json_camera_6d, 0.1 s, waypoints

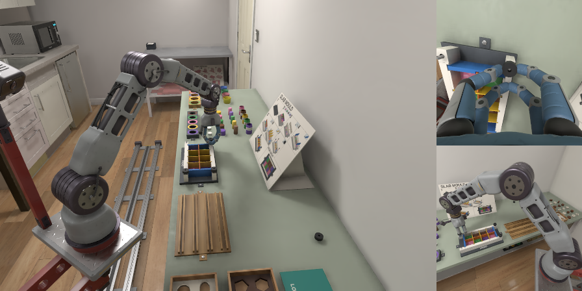R -35 -25 1324, 1 86 50, 96 -15 23, 19, tips 18 -17 145, 18 19 146, -18 3 145, -18 -6 145. Base. Camera 708, -1 -86 -50
{"arm": {"position": [-0.035, -0.025, 1.324], "rotation": [-0.271, -0.481, 0.834, 0.962, -0.146, 0.229], "gripper": 0.019, "thumb": [0.018, -0.017, 0.145], "index": [0.018, 0.019, 0.146], "middle": [-0.018, 0.003, 0.145], "ring": [-0.018, -0.006, 0.145]}, "base": [0.000, 0.000, 0.000]}

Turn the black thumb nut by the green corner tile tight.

{"arm": {"position": [-0.039, -0.025, 1.323], "rotation": [-0.012, -0.506, 0.862, 1.000, -0.015, 0.005], "gripper": 0.005, "thumb": [0.019, 0.012, 0.130], "index": [0.018, -0.023, 0.120], "middle": [-0.018, -0.034, 0.115], "ring": [-0.018, 0.032, 0.116]}, "base": [0.000, 0.000, 0.000]}
